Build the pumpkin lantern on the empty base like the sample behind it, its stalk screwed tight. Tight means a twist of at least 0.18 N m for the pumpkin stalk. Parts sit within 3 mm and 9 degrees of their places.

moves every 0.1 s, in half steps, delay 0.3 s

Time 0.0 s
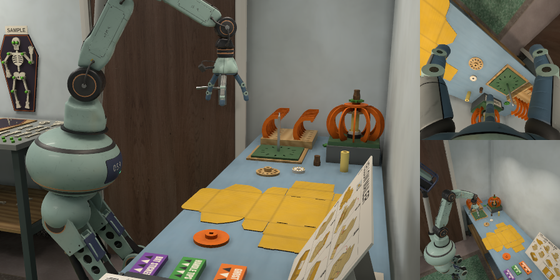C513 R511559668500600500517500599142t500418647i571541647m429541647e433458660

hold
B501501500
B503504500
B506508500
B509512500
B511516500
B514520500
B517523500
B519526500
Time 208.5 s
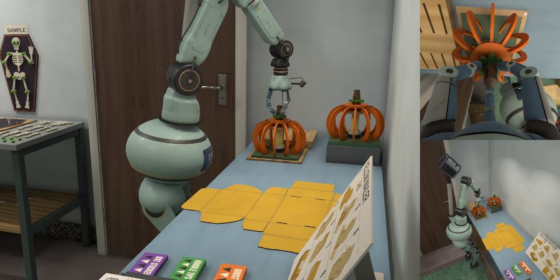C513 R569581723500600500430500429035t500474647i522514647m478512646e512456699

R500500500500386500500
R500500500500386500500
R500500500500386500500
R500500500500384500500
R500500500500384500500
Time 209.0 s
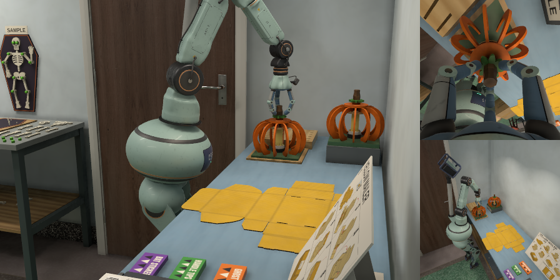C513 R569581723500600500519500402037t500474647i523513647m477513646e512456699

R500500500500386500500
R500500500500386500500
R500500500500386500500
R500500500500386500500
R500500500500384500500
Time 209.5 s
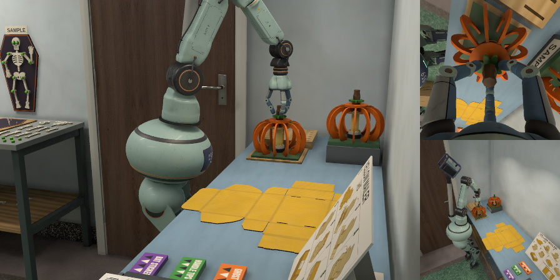C513 R569581723500600500595500470037t500474647i523513647m477513646e512456699

R500500500499386502500
R500500500499386502500
R500500500500384500500
R501500498500386500500
R500500500500386500500
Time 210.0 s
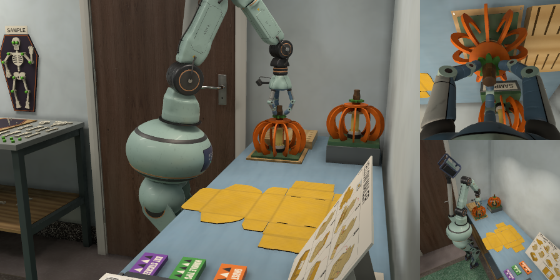C513 R569581723500600500572500569037t500474647i523513647m477513646e512456699

R500500500500384500500
R500500500500386500500
R500500500500386500500
R500500500500384500500
R500500500500384500500
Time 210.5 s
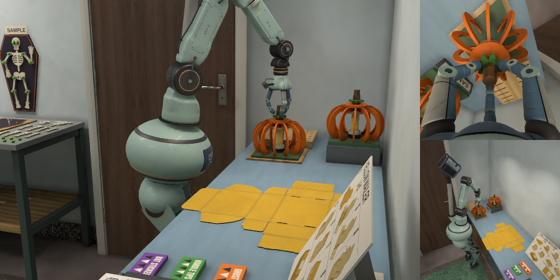C513 R569581723500600500473500596037t500474647i523513647m477513646e512456699

R500500500500386500500
R500500500500394500500
R500500500500432500500
hold
hold
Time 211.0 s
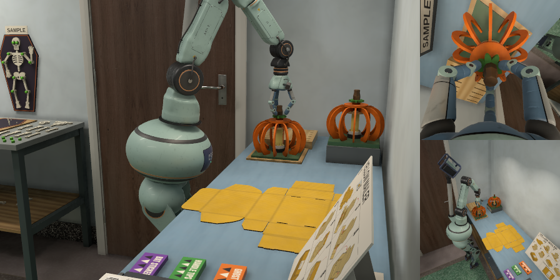C513 R569581723499600500403499522037t500474647i523513647m477513646e513456699

hold
Rt500505500i496498500m504498500
hold
Rt500505500i496497500m504498500
Rt500505500i496497500m504497500
Rt500505500i496497500m504497500
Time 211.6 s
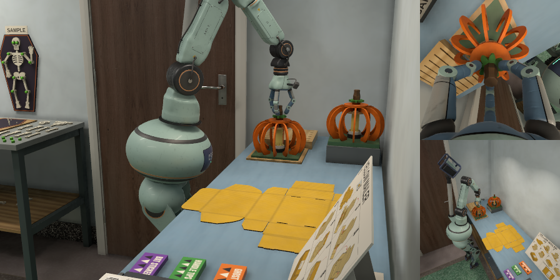C513 R569581723499600500400499493035t500475647i522513647m477513647e513456699

Rt500505500i499500500m504497500
Rt500506498i492496497m507496497
R500502500500508500500t500518490i476486485m522487486
R500502500500548500500t500524486i469482478m529483479
R500500500500590500500m528484480
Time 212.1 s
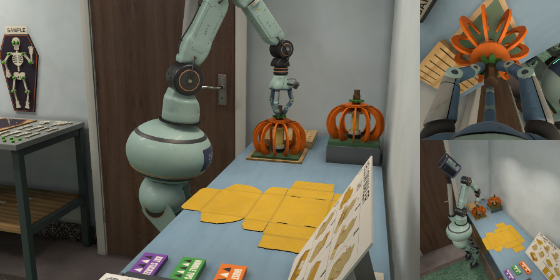C513 R569581723499600500400499493024t500481647i518511647m482510647e513456699

R500500500500610500500t500522487
R500500500500614500500t500525485i468482476m530482477
R499498502500614500500t500528482i464480471m533480473
R499498502500616500500t500530479i462479467m536479469
R499500502500614500500m535479469
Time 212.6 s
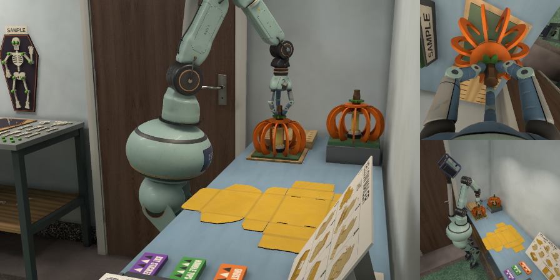C513 R569581723499600500417500556020t500483646i517509646m484510646e513456699

R499498502500616500500
R499498502500614500500t500530480
R501498503500616500500
R501498503500614500500
R501498503500614500500
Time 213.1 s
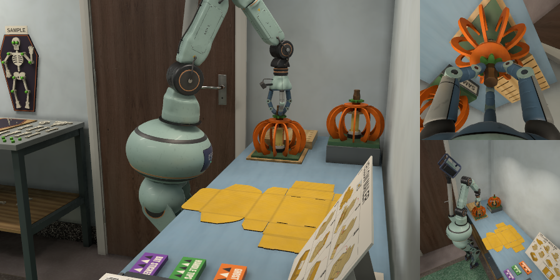C513 R569581723499600500510500600020t500483646i517509646m485509646e513456699

R501500503500614500500
R502500501500616500500
R502498501500616500500
R503498502500616500500
R503498502501614498500
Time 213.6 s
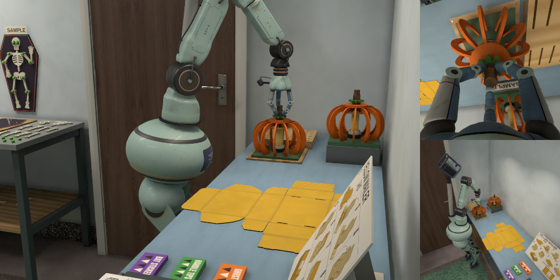C513 R568581723499600500592501540020t500483646i516509646m484509646e513456699

R503498502499614497500
R502498501500614500500
R502498501500614500500
R503498499500616500500
R502498501500614500500
